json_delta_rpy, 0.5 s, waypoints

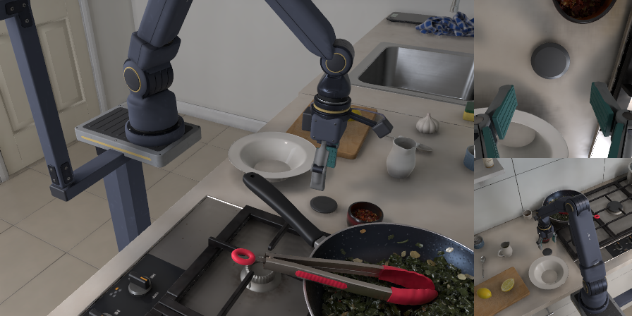R 500 28 74, 0 0 -100, 10 -100 0, 74. Camera 702 -638 526, -43 73 -52, 86 50 -1

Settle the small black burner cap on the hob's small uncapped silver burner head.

{"arm": {"position": {"x": 4.5, "y": 7.9, "z": -32.1}, "rotation": {"roll": 0.2, "pitch": -0.3, "yaw": 0.0}}}
